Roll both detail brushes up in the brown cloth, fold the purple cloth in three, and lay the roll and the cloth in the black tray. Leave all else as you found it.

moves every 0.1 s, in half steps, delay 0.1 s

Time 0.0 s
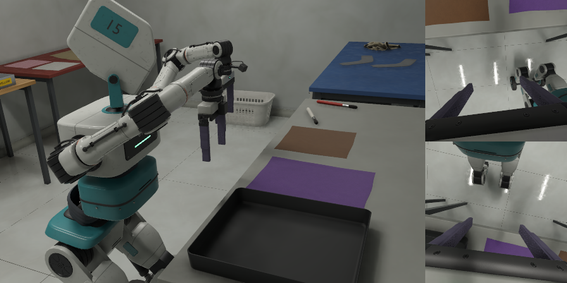C522 R498637563500600500535500594128e460582499 L508637646500600500465500406128e458589698

hold
R500496500 L500496500
R500484500e500484500 L500484500e500484500
R500468500e500468500 L500470500e500468500
R500456500e500458500 L500456500e500458500
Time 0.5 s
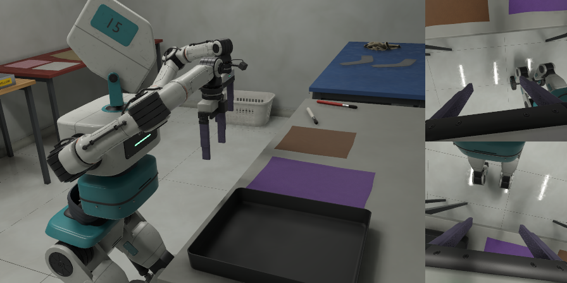C522 R498635563500600500535500594128e460580499 L508635646500600500465500406128e458588698

R500450500e499454502 L500448500e499452497
R500450500e499454502 L500450500e499452497
R500454500e499458502 L500456500e500456500
R500460500e500460500 L500460500e500460500
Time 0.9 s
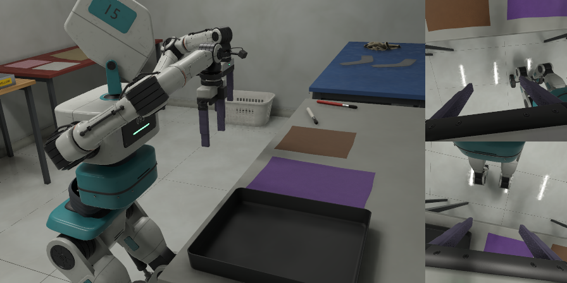C522 R498624563500600500535500594128e460570499 L508624646500600500465500406128e457578697

R500462500e500460500 L500460500e500460500
R500462500e500460500 L500462500e500462500
R500462500e500462500 L500462500e500462500
R500464500e500462500 L500464500e500462500
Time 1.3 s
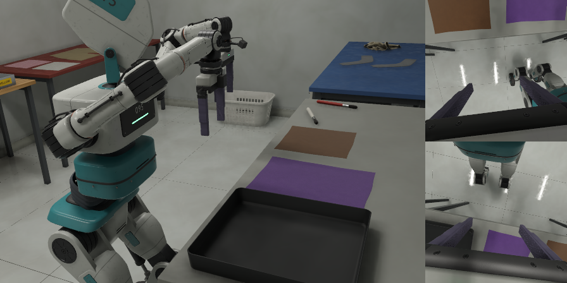C522 R498615563500600500535500594128e460561499 L508615646500600500465500406128e457569697

R500470500e501464498 L500470500e501466503
R500484500e502474496 L500484500e503480504
Re502492496
hold
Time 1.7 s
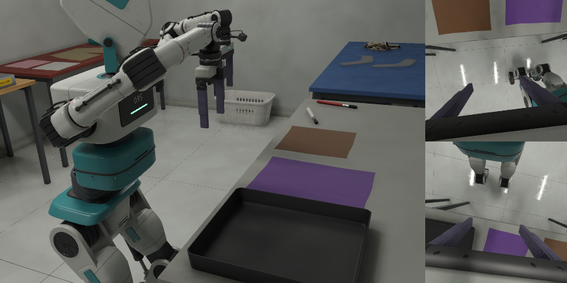C522 R498610563500600500535500594128e460554499 L508610646500600500465500406128e458562698

hold
hold
hold
B500500503
B499500510
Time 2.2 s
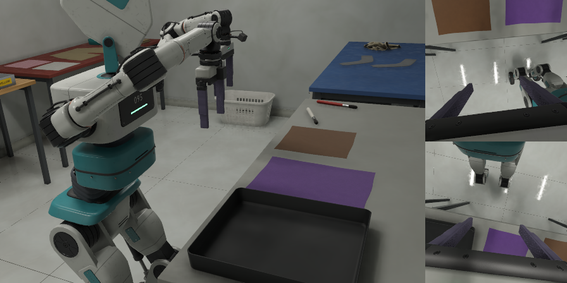C522 R498610563500600500535500594128e460554499 L508610646500600500465500406128e458562698

B497500519
B495500529
B494500538
L499500502 B493500547
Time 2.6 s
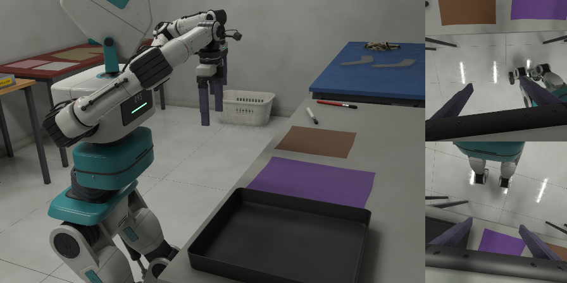C522 R498610570500600500529500596128e464554502 L502610653500600500471500404128e450562701

R501500503 L499500502 B491499555
B490499561
L497498501 B490499567
B489500572
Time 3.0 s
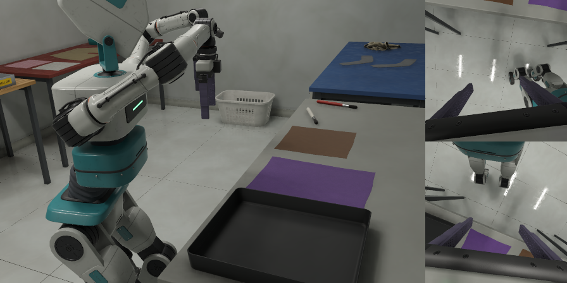C522 R494610587500600500512500599128e472554514 L483610670500600500488500401128e426562707

B488500575
L497500501 B488499577
B488499579
B488499579
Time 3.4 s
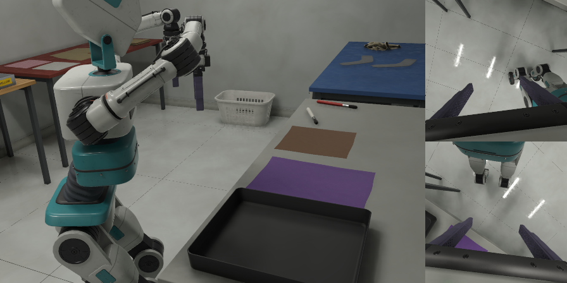C522 R484610609500600500488500599128e479554532 L454610687500600500512500401128e390563710

B488499578
B488499575
B489499572
B490499567
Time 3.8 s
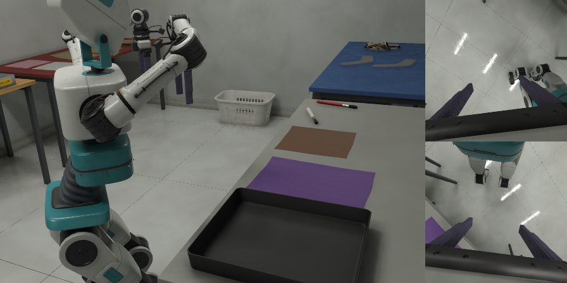C522 R470610627500600500465500594128e483554552 L422610696500600500535500406128e354563704

B491499561
B491500555
B492500547
B494500539
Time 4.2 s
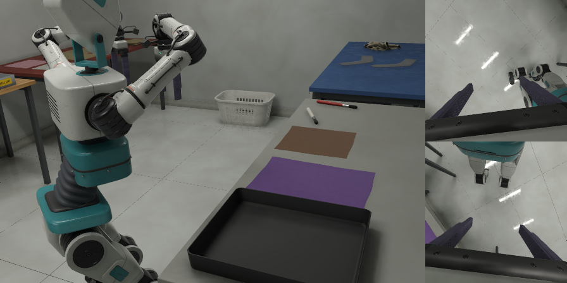C522 R456610639500600500449500586128e483554568 L396610698500600500552500414128e327563692

L503500499 B496500530
R503500499 B497500520
L502500501 B498500510
R501500498 B502500503
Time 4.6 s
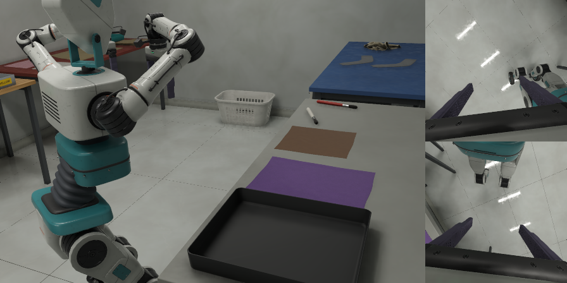C522 R449610644500600500442500581128e481554576 L385610697500600500558500419128e314562685

B509500500
B519500499
L504502502 B529500500
B538500500
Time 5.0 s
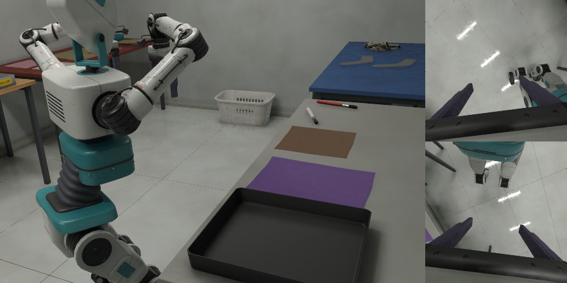C522 R453610646501600500442500581128e484554579 L390610701500600500558500419128e317562687

B546500500
R502500501 B552500500
B558500500
B562500500
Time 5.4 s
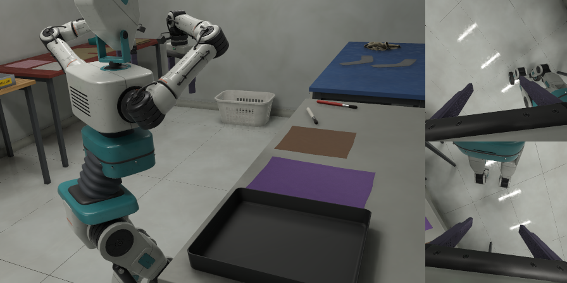C522 R470610659500600500442500581128e500554590 L407610713500600500558500419128e333562698

B565500500
B567500500
B567500500
B565500500
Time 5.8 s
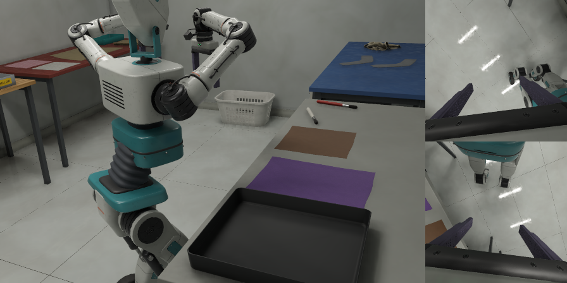C522 R494610676500600500442500581128e523554607 L431610730500600500558500419128e356562715

B562500499
B558500499
B552500500
B545500500
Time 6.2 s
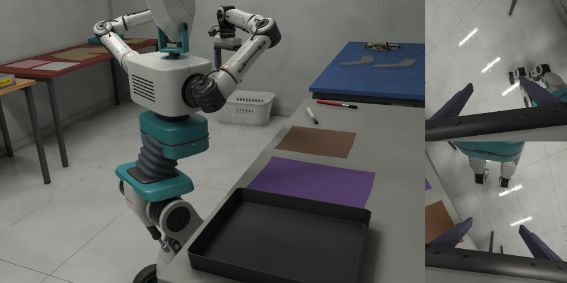C522 R516610692500600500442500581128e546554623 L453610746500600500558500419128e379562731

B537500500
B529500500
B520500500
B510500500
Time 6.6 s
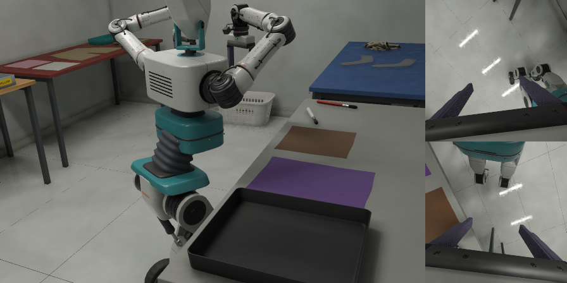C522 R529610701500600500442500581128e560554633 L466610755500600500558500419128e393562741

B502500497
B500500490
B501500481
B502500471
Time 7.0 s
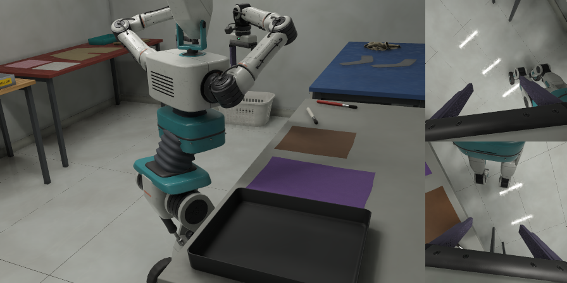C522 R531610700500600500443500583128e562554633 L469610756500600500557500418128e397562744

R503500499 B503500461
L501500498 B504500453
B504500445
L503500499 B505499438
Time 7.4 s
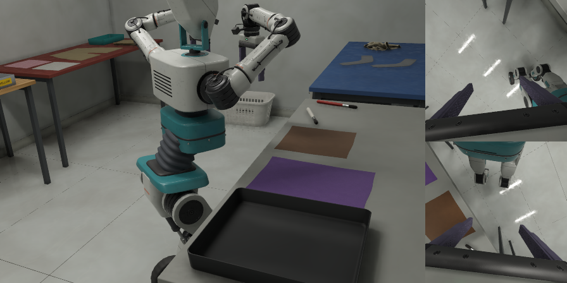C522 R540610692500600500454500589128e562554623 L486610755500600500546500411128e410562751

R501500498 B505499433
B505500428
B505500424
B506500422
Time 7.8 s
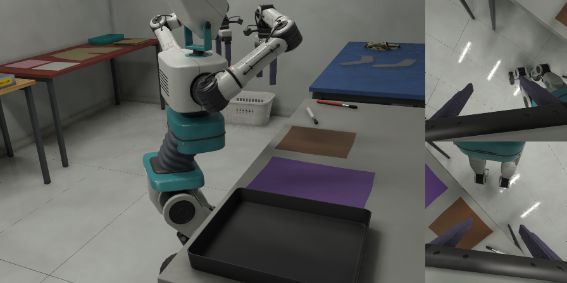C522 R553610676500600500474500597128e560554604 L513610749500600500526500403128e438562761

B506500421
B506499421
L500500500 B505499423
B505500426
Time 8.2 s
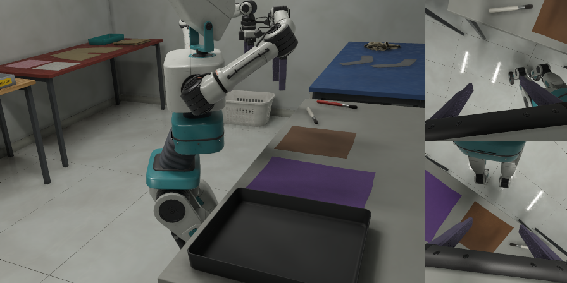C522 R563610655500600500498500600128e553554584 L542610735500600500502500400128e472561765

B505500429
B505500434
B504500440
B504500447
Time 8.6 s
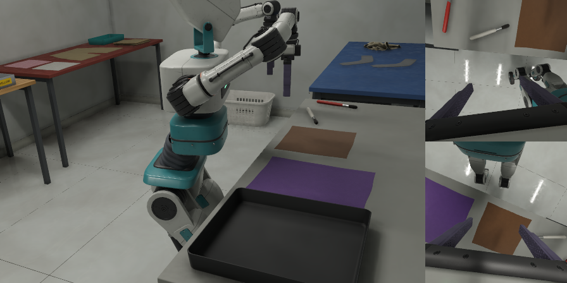C522 R568610635500600500520500598128e542554567 L564610718500600500480500402128e503561762

R499500502 B503499455
B503499464
L499500502 B502500473
B501501483
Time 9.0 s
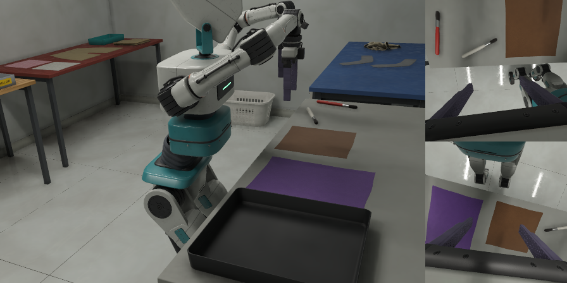C522 R568610622500600500532500595128e533554558 L575610705500600500468500405128e522561756

R500500504 L498500504 B500500492
hold
hold
hold
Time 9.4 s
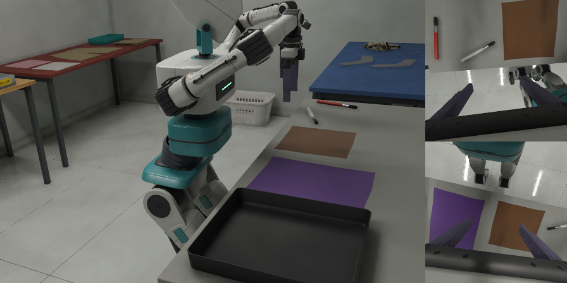C522 R568610620500600500534500594128e531554556 L577610703500600500466500406128e526562755

hold
hold
L505502503500504500500
L513508509498510499500
L522518518496516498500e505528512
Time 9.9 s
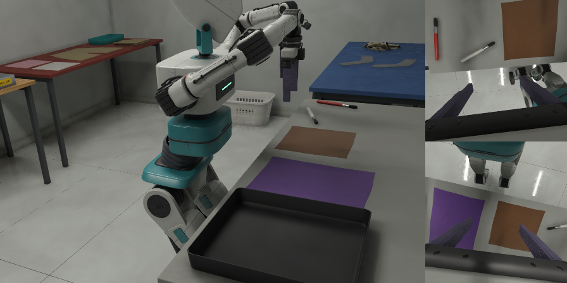C522 R568610620500600500534500594128e531554556 L577610704500600500464500407128e526562755

L532526525495524497500e509538514
L540534527496532495500e513546514
L545546530496540495500e518558514
L549556532497546496500e523566512
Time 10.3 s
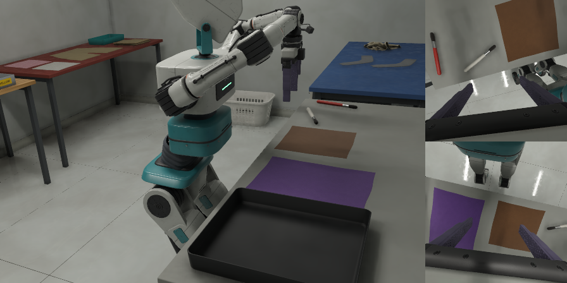C522 R568610621500600500534500594128e531554556 L585617709502600496445498416128e528571758

L551564528500550496500e531568505
L552570522502554496500e533570501
L549572514502556496500e539566495
L546572508504556497500
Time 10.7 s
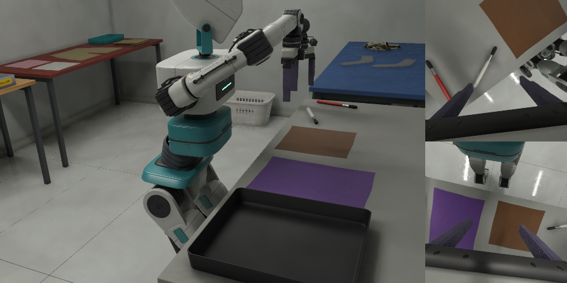C522 R568610621500600500534500594128e531554556 L596631715502600494417498444128e535586759

L542570501505554498500e539560486
L537564494507552499500e535554484
L531554491507546499500e532538483
L524542492507538499500
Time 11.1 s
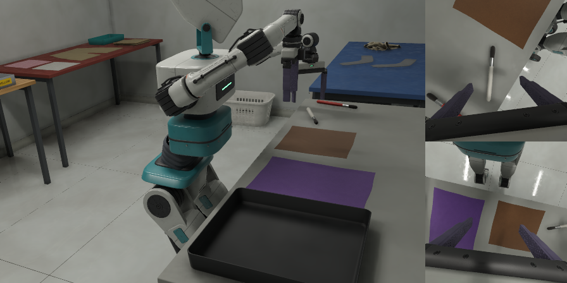C522 R568610621500600500534500594128e531554556 L605646715500600497402499482128e543599756

L517530493505528498500
L512518495503518499500
L505508498
hold
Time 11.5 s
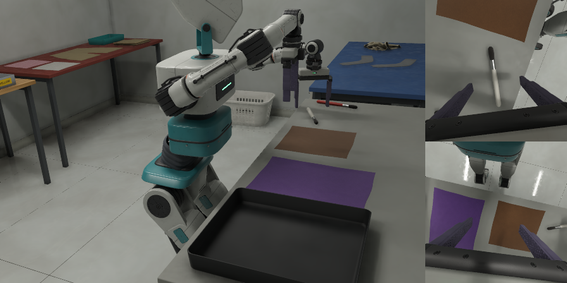C522 R568610621500600500534500594128e531554556 L608652714500600500400500501128e547604753

hold
L504508497501498498460
L506518497501498498460
L504524497500498500460
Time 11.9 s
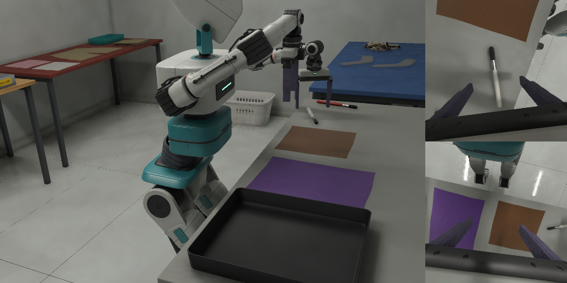C522 R568610621500600500534500594128e531554556 L609653713500600500400500500128e548605753

L503522499500498500460
L500512500500500500460
L500504500500500500460
L500500500500500500476
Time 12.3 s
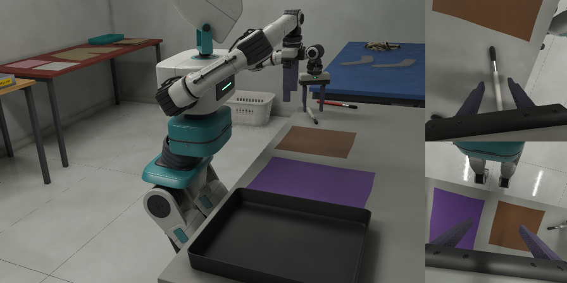C522 R568610621500600500534500594128e531554556 L609657713500600500400500499053e547606753

hold
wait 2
L501502498
L501506498
L501510498
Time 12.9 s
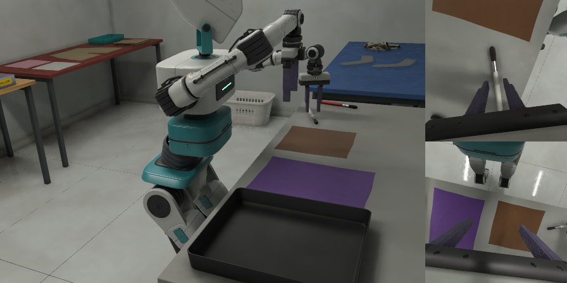C522 R568610621500600500534500594128e531554556 L609657713500600500400500499040e548606753

L501512498
L500512500
L500512500
L500510500
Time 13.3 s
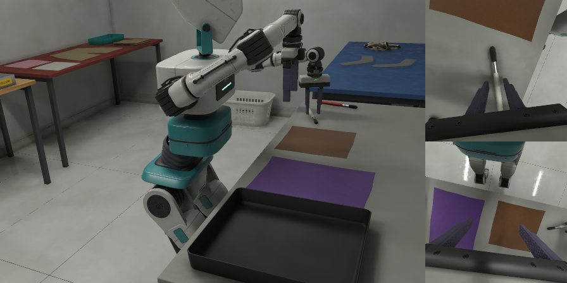C522 R568610621500600500534500594128e531554556 L609660713500600500400500499040e547606753

L500510500
L500512500
L500512500
L500510500
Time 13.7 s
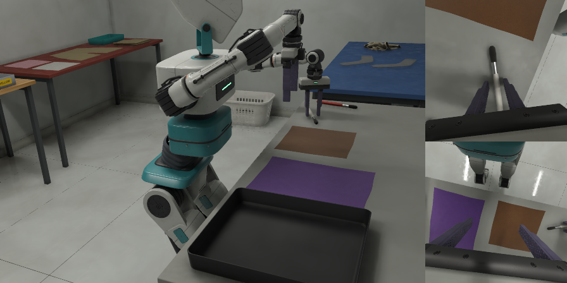C522 R568610621500600500534500594128e531554556 L609662713500600500400500499040e547606753

L500510500
L500512500
L500512500
L500500500
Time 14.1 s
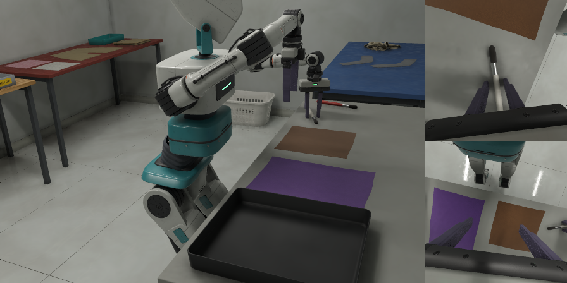C522 R568610620500600500534500594128e531554556 L609664713500600500400500499040e547607753

hold
hold
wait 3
L499498502500498500500
L499496502500498500460
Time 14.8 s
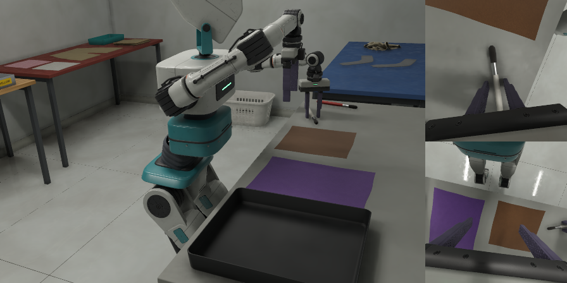C522 R568610621500600500534500594128e531554556 L609664713500600500400500499039e547607753

hold
hold
hold
hold
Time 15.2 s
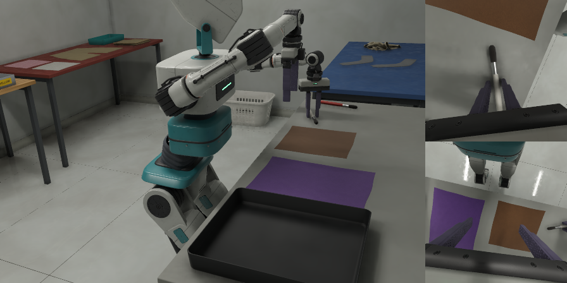C522 R568610621500600500534500594128e531554556 L609664713500600500400500498018e547606753

hold
R498504499500504500460 L501494498
R490520493500524500460 L497466487500502500500
R481536488500544500460 L491440470500506500500
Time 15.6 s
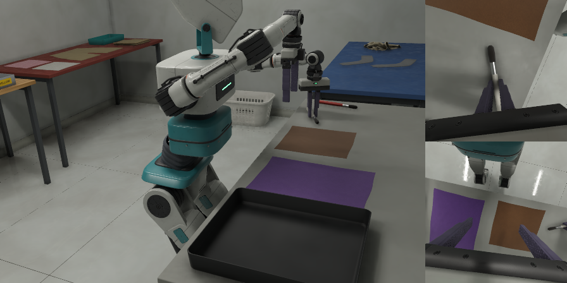C522 R567611620500600500538500593128e531554556 L609662712500600500400500498015e547606753

R478544486500552500500 L483452442500512500500
R479544485500554500500 L476480416499516502500e534522473
R479546485502554501460 L473496405499518502500e538512470
R478544486502554501460 L472498402500520500500e542502466
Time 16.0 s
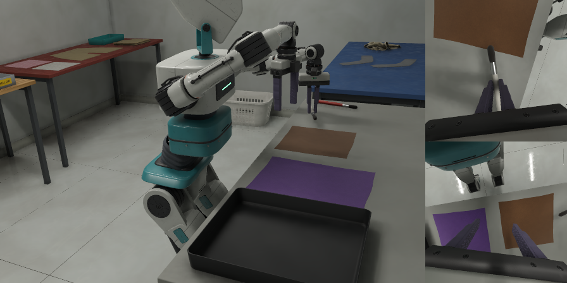C522 R563620617500600499571500571079e529554551 L605654698500600500400500508015e553609749

R478544486500556500473 L473500400500520500500e543498464
R478544486500556500500 L472500402497518501500e547490457
R479544485500554500500 L472500402497518501500e545488456
R479544485500554500500 L472498402497520501500e547490448
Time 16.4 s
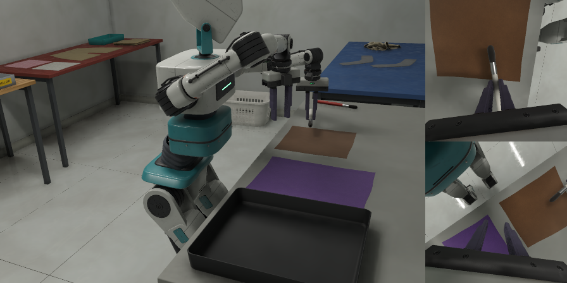C522 R558631614500600500594500535044e527554547 L599654677500600500403500522015e563609740

R478544486502554501500 L471498404499520502500e549488440
R478546486502554501500e489492494 L473502405500518500500e546482438
R478544486500554500500 L477514414498516499500e537484445
R478542486500554500500 L479530431497514501500
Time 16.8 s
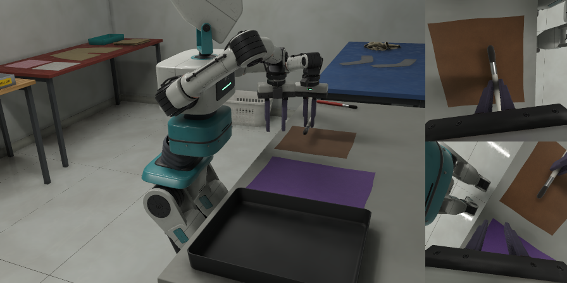C522 R553641611500600500600500494044e525552544 L593654655500600501407500537015e574606727

R480542487500552500500 L487542460
R481536488500546500500 L497544485500502500511
R489522494500526500500 L499528497
R496506498500508500500
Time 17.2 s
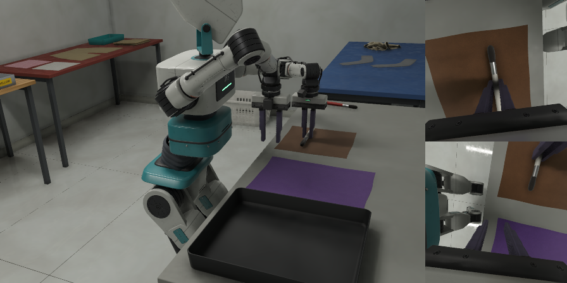C522 R549649608500600500591500460044e523551544 L591663648500600501409500541015e577608720

L500500500
hold
hold
hold
L507462513498496499514
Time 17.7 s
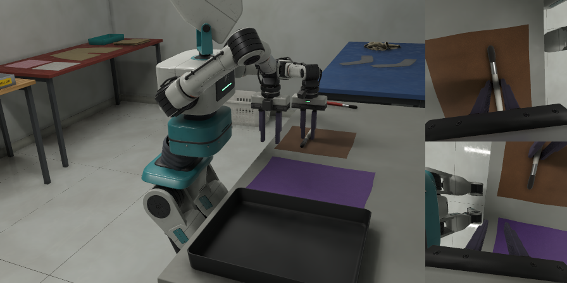C522 R549649608500600500591500458044e523551544 L591663648500600500409500541026e577609720

L514430530498490499500
L529444558498480499500
L540478584499468502500
L546496598497464501500
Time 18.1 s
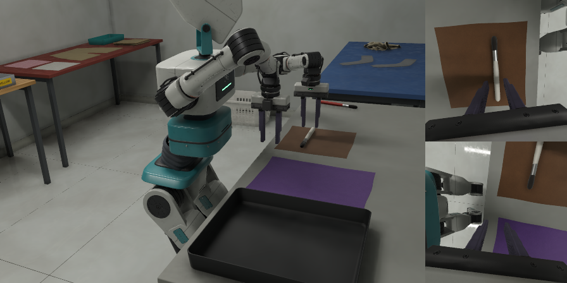C522 R549649608500600500591500459044e523551544 L595653657501600499405501530040e575604726

L548500599498464499500
L549498597498464499500
L549500597498464499500e458484546
L548500599498464499500e457484543
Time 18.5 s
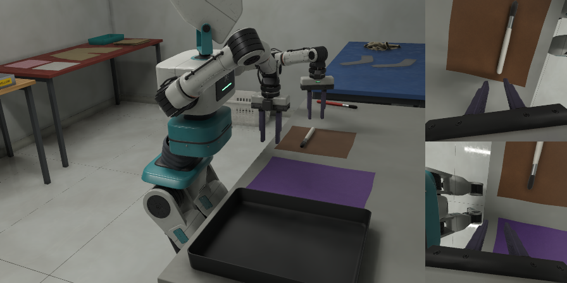C522 R549649608500600500591500459044e523551544 L606652679501600497400501503040e565602740

L548498599498464499500e465486534
L547500596498464499500
L549500597499464497500
L548500599499464497500
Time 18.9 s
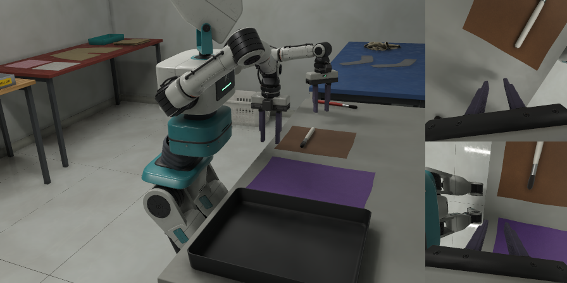C522 R549649608500600500591500459044e523551544 L616652700502600495403501475040e556599747

L548498599498464499500
L549500597500464500500
L549500597501464498500
L549500597499464497500
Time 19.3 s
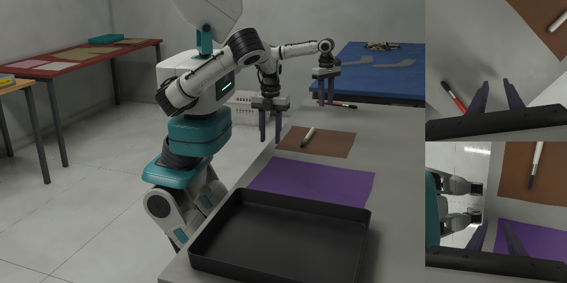C522 R549649608500600500591500459044e523551544 L627652722504600495414500449040e554599749

L549498597499464497500
L549498597498464499500
L548502595500466500500
L538518576501472498500
